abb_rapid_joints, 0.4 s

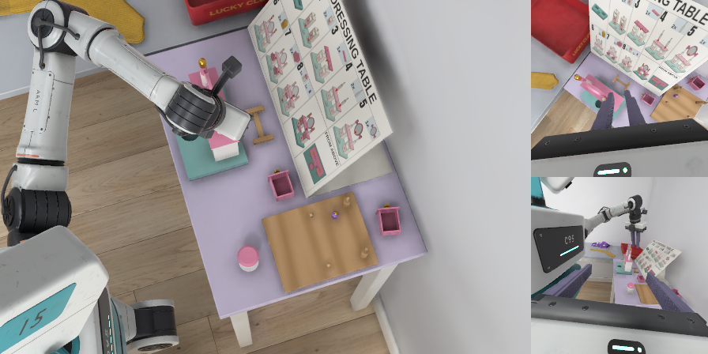R joints 23 30 11 131 -63 87 -25, 308 -92 1055, -4 99 -17, 100 4 -1, 128. L joints 144 67 -116 119 -86 106 95, 403 391 1022, 26 33 -91, 78 -62 -1, 25. Torso joints 253. Base. Camera 379 -181 2350, 5 31 -95, 99 -16 0
T_ROB_R: MoveAbsJ [23.3,29.9,10.6,131.2,-62.8,87.5,-25.3], vmax, fine, tool0;
T_ROB_R: g_MoveTo 128.0;
T_ROB_L: MoveAbsJ [144.2,66.8,-115.9,118.9,-85.8,106.3,95.4], vmax, fine, tool0;
T_ROB_L: g_MoveTo 25.3;
Set_torso [252.6];
Set_base [0.0,0.0,0.0];

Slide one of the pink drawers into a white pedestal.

T_ROB_R: MoveAbsJ [23.5,30.0,10.6,131.2,-62.7,87.5,-25.2], vmax, fine, tool0;
T_ROB_L: MoveAbsJ [142.0,68.2,-115.1,116.4,-86.0,99.6,76.4], vmax, fine, tool0;
Set_torso [251.6];
Set_base [-0.1,0.0,0.0];
